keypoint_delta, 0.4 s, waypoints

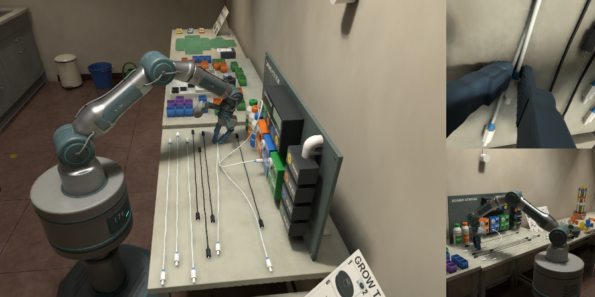R -30 838 1306, -30 95 -2, -95 -30 -6, 12. Base. Camera 849, 0 56 83, 100 -1 0

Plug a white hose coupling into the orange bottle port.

R499471499488495501510502502 B500500500
